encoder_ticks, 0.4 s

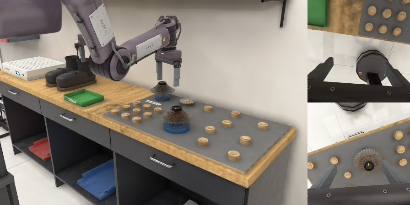R joints 24 -8 -1 79 -26 -105 47, 558 -129 1037, 0 0 -100, 30 95 0, 97. L joints 94 45 -112 88 -70 3 133, 515 265 1071, 0 0 -100, 0 -100 0, 110. Torso joints 945. Base. Camera -320 -759 1355, 73 58 -36, 62 -79 -2
2324,1958,2034,2943,1750,857,2586,97,3112,2562,768,3050,1251,2084,3561,110,945,0,0,2048

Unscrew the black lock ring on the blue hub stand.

2501,1965,1976,2741,1972,900,2836,70,3114,2565,769,3054,1251,2083,3562,110,945,0,0,2048
